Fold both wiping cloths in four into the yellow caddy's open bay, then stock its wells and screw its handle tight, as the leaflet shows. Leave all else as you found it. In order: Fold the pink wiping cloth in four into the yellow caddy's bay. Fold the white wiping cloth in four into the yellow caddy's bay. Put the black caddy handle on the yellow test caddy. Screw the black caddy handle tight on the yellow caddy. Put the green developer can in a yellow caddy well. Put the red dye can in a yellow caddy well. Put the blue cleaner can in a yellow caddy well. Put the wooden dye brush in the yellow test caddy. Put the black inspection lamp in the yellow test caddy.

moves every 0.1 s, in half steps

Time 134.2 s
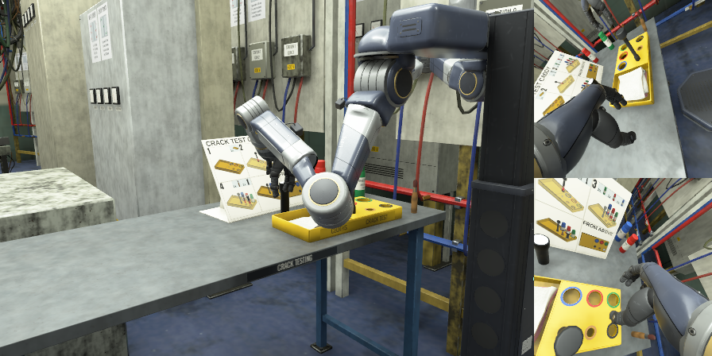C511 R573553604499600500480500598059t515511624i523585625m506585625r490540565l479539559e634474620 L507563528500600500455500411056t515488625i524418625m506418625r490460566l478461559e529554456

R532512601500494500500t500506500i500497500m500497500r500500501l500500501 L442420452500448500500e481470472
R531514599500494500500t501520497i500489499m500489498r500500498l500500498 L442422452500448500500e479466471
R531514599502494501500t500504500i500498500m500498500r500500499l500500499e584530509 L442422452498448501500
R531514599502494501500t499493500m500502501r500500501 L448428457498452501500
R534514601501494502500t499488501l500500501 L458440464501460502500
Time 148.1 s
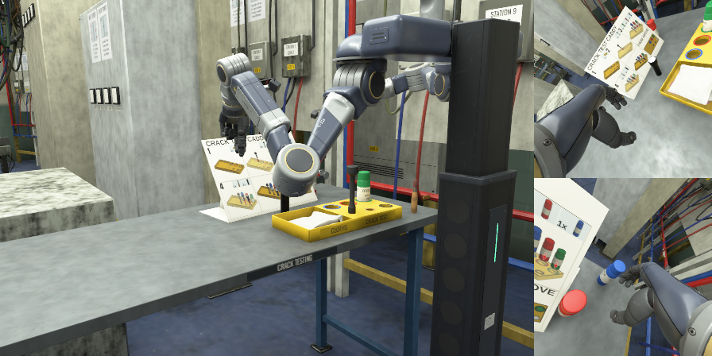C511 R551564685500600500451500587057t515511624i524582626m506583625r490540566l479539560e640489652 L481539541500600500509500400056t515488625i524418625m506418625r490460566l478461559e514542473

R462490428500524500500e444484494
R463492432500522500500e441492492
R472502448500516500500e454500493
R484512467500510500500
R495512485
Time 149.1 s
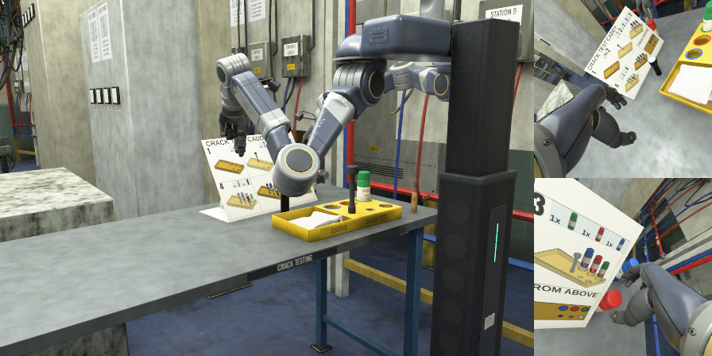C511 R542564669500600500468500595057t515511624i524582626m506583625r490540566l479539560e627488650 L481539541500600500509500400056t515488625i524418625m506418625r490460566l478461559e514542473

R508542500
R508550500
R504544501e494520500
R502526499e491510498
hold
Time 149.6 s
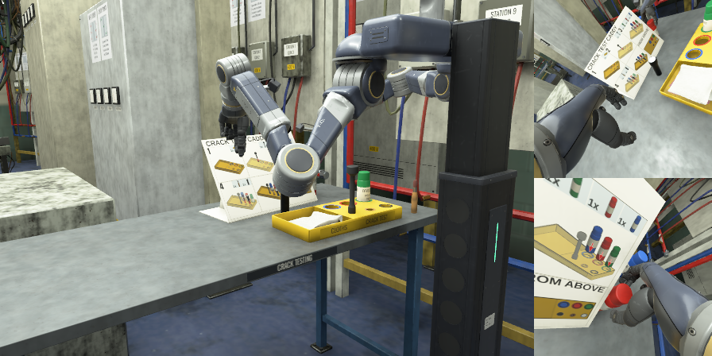C511 R543575669500600500468500595057t515511624i524582626m506583625r490540566l479539560e625494650 L481539541500600500509500400056t515488625i524418625m506418625r490460566l478461559e515542473

hold
hold
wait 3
R502498501
hold
hold
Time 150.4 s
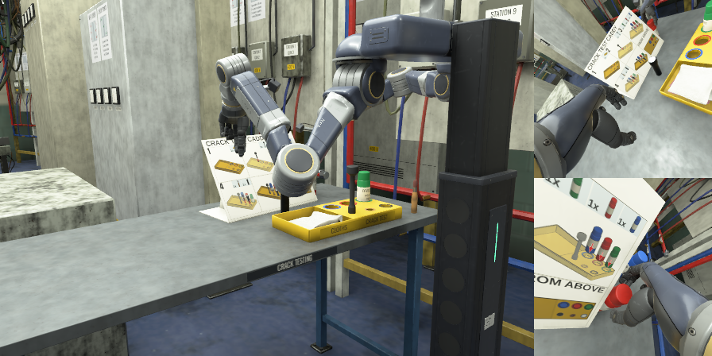C511 R543575670500600500468500595057t515511624i524582626m506583625r490540566l479539560e625494650 L481539541500600500509500400056t515488625i524418625m506418625r490460566l478461559e514542473

hold
Rt500505500i500495500m500495500
hold
Rt500505500i500495500m500495500
Rt500504500i500494500m500495500
Rt500504500m501495500
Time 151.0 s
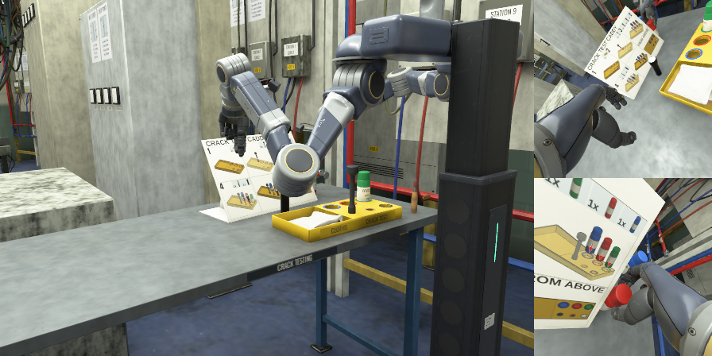C511 R543575670500600500468500595043t515518624i524574626m506575625r490540566l479539560e625494650 L481539541500600500509500400056t515488625i524418625m506418625r490460566l478461559e514542473

Rt500504500i500494500m501496500
Rt500504500i500494500m500496500
Rt500504500i500499500m500495500
Rt500499500
Rt500501500i499497499m499500500
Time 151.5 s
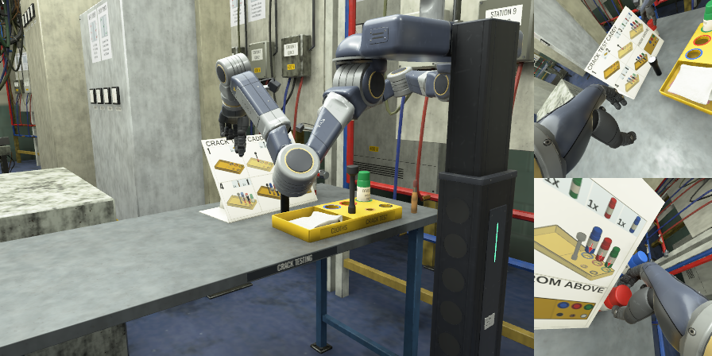C511 R543575670500600500468500595037t515519625i524572626m507570625r490540566l479539560e625494650 L481539541500600500509500400056t515488625i524418625m506418625r490460566l478461559e514542473

Rt502518496i499488497m499493497r500500498l500501499
Rt504535489i498481495m499486494r500500497l500500497
Rt505544481i497476492m500480491r500500497
Rt505543482m500481492r500500497l501500497
Ri496475492m500480492r500500497
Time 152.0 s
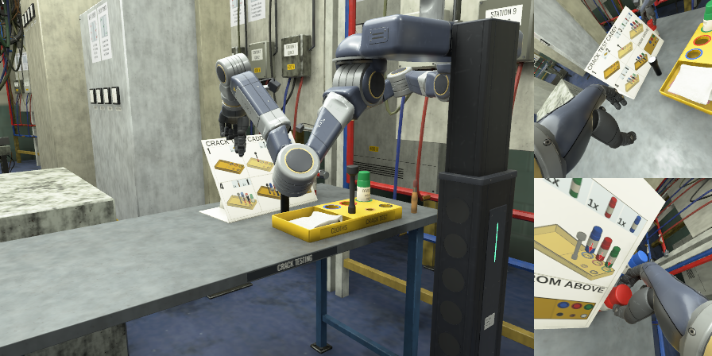C511 R543575670500600500468500595032t514523624i524570625m506569624r490540562l479539556e625494650 L481539541500600500509500400056t515488625i524418625m506418625r490460566l478461559e514542473

Rr500500497l501501498
Rm499480492r500500497l500500498
hold
Rr500501497l500500498
R510490493500498500500
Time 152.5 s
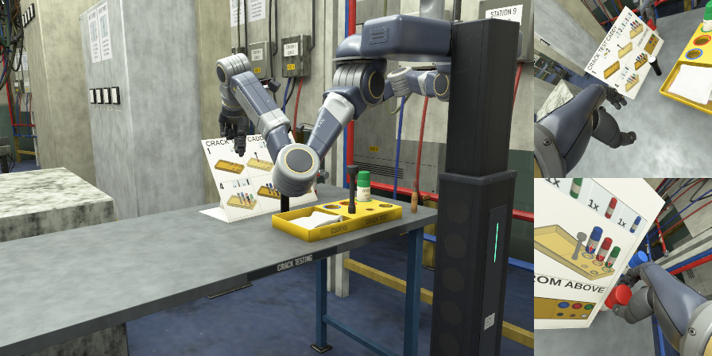C511 R543575669500600500468500595032t514523624i523570626m505569625r490540558l479540553e625494650 L481539541500600500509500400056t515488625i524418625m506418625r490460566l478461559e514542473

R524472482500496500500
R543462469500490500500r499501499l500501499
R564466450500484500500e564464506
R574472432500480500500e570460502
R568474419500480500500r500502499l500501499e560466499
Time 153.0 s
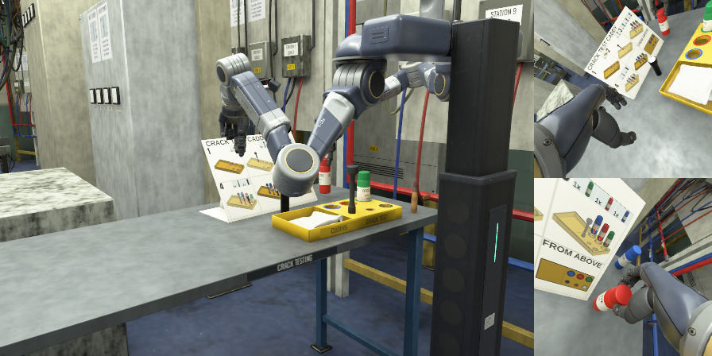C511 R557567657499600501455499590032t514523624i523570626m505569625r490541557l478541552e639486651 L481539541500600500509500400056t515488625i524418625m506418625r490460566l478461559e515542473

R553474411498478501500e544470495
R536472404498478501500e524476495
R524472399500478500500e505480496
R517472397500478500500e491482497
R517474397499476498500e480484496
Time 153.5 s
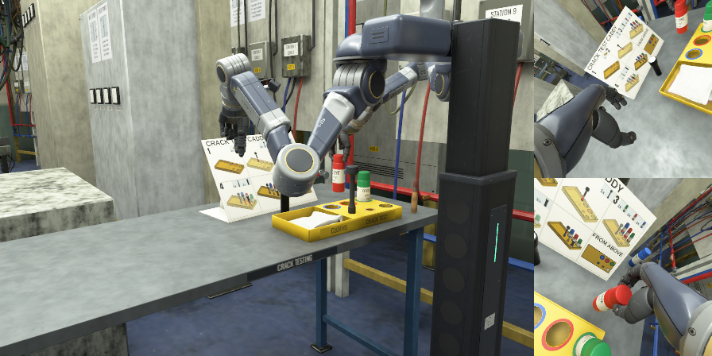C511 R565559630499600500438499578032t514523624i523570626m505569625r490543556l478541551e644479650 L481539541500600500509500400056t515488625i524418625m506418625r490460566l478461559e514542473

R517474397499478498500e472486498
R517478401500478500500e463490496
R516488408498480501500e457496496
R514508429498484501500
R508532462
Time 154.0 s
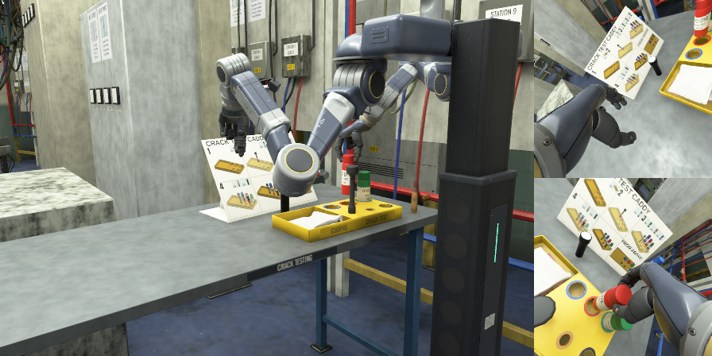C511 R569558607499600500425499566032t514523624i523570626m505569625r490543556l478541551e634478649 L481539541500600500509500400056t515488625i524418625m506418625r490460566l478461559e514541473

R504536486
R503518497
R504504499
hold
hold
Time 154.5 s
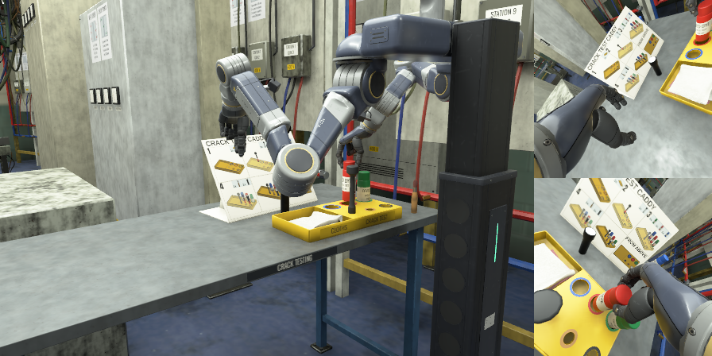C511 R569562606499600500425499566032t514523624i523570626m505569625r490543556l478541551e631483650 L481539541500600500509500400056t515488625i524418625m506418625r490460566l478461559e514542473

hold
hold
R500510500
R499522498e485510498
R501528498e488516501
R502530499e490524501
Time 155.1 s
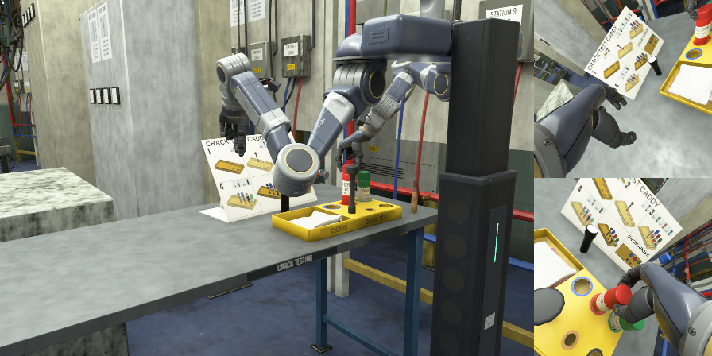C511 R568566606499600500425499566032t514523624i523570626m505569625r490543556l478541551e628485650 L481539541500600500509500400056t515488625i524418625m506418625r490460566l478461559e514542473

R502536499e487530500
R504538499e490530501
R504524499500498500500t504542481
hold
hold
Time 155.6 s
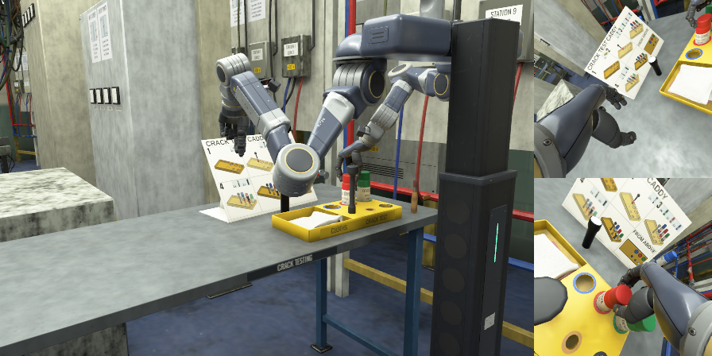C511 R568573606499600500425499566032t513523624i523570626m505569625r490543556l478541551e627491650 L481539541500600500509500400056t515488625i524418625m506418625r490460566l478461559e515541473

R504500499t503533488i498481494m500485494
Rt501512498i500493499m500495499
Rt500499500i500501500m500501500
R502500499t500498500i499502500m500502500
Rt501498500i499503500m500503500
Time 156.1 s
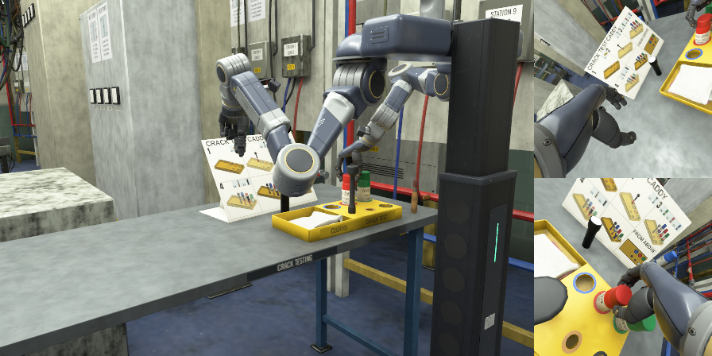C511 R568573606499600500425499566037t513520624i524572626m505571625r490543556l478541551e627491650 L481539541500600500509500400056t515488625i524418625m506418625r490460566l478461559e515542473

Rt501497500i500504500m500504500
Rt501489500i500511500m500512500r500498504l500499504
Rt501491500i500508499m501510500r500499504l500499503
Rm501505500r500498507l501498506
Rt501499500l501500503
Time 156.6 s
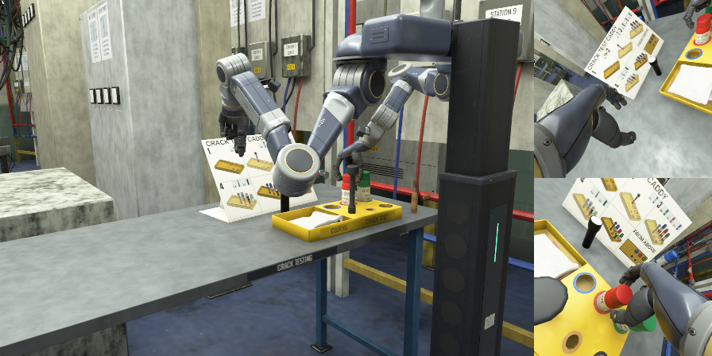C511 R568574606499600500425499566057t514511624i523582625m506583625r490541561l478540555e627491650 L481539541500600500509500400056t515488625i524418625m506418625r490460566l478461559e515542473

Rr500501503l500500503
Rr500500502l500500502
R502494499r500500502
R502472501
R501450510l501500501
